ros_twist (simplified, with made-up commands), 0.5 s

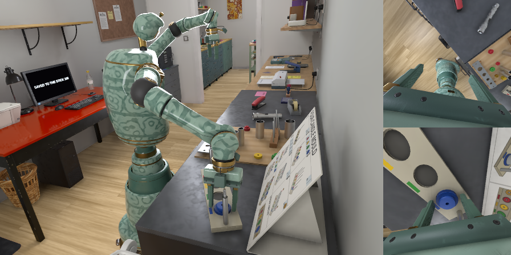R 202 -748 35, -11 -15 -98, 83 -56 -1, 62. L 474 110 368, 0 0 -100, 0 -100 0, 110. Base. Camera -3 -1360 569, 19 90 -38, 97 -24 -8

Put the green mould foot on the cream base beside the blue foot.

right_twist: {linear: {x: 0.120, y: 0.122, z: 0.070}, angular: {x: 0.00, y: -0.01, z: -0.23}}
right_gripper: {position: 0.062}
left_twist: {linear: {x: 0.000, y: 0.000, z: 0.000}, angular: {x: 0.00, y: 0.00, z: 0.00}}
left_gripper: {position: 0.110}
cmd_vel: {linear: {x: 0.000, y: 0.000}, angular: {z: 0.000}}
